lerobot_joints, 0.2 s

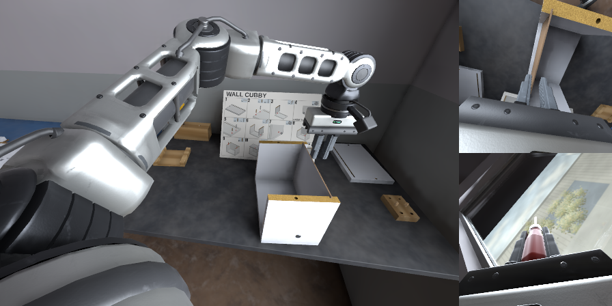R joints -15 7 0 112 52 89 146, 273 -397 1044, -4 -71 70, -46 -61 -64, 27. L joints 112 26 -116 71 111 -82 82, 550 180 1028, 3 3 -100, -68 73 0, 16. Torso joints 421. Base. Head 46 35. Camera 102 63 1311, 57 58 -58, 71 -70 0
{"right_j1.pos": -15.0, "right_j2.pos": 7.3, "right_j3.pos": 0.0, "right_j4.pos": 112.0, "right_j5.pos": 52.2, "right_j6.pos": 89.4, "right_j7.pos": 146.0, "right_grip.pos": 24, "left_j1.pos": 111.7, "left_j2.pos": 26.4, "left_j3.pos": -116.0, "left_j4.pos": 71.1, "left_j5.pos": 111.3, "left_j6.pos": -81.6, "left_j7.pos": 81.9, "left_grip.pos": 15, "t1.pos": 420.9, "forward.pos": 0.0, "left.pos": 0.0, "turn_left.pos": 0.0, "pan.pos": 45.5, "tilt.pos": 35.3}

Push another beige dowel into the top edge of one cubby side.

{"right_j1.pos": -15.0, "right_j2.pos": 7.3, "right_j3.pos": 0.0, "right_j4.pos": 111.9, "right_j5.pos": 52.2, "right_j6.pos": 89.4, "right_j7.pos": 146.0, "right_grip.pos": 15, "left_j1.pos": 113.5, "left_j2.pos": 25.8, "left_j3.pos": -117.0, "left_j4.pos": 70.4, "left_j5.pos": 113.0, "left_j6.pos": -82.3, "left_j7.pos": 81.1, "left_grip.pos": 15, "t1.pos": 421.0, "forward.pos": -0.1, "left.pos": 0.0, "turn_left.pos": 0.0, "pan.pos": 45.5, "tilt.pos": 35.3}
